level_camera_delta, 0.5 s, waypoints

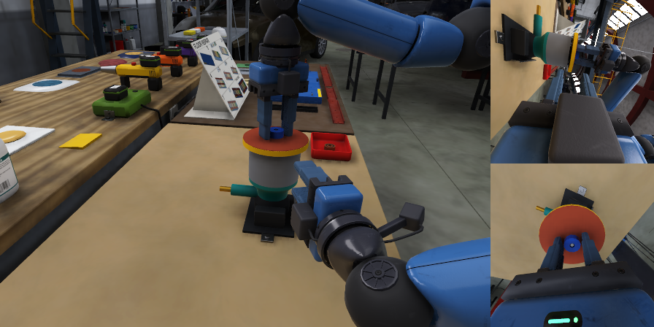R 61 228 602, 1 100 0, 92 -1 40, 37. L 92 248 444, -19 0 98, 0 -100 0, 34. Base. Camera 416, 1 44 90, 100 -1 0

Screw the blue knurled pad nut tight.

R501500500499405500463 L500500500500500500500 B500500500
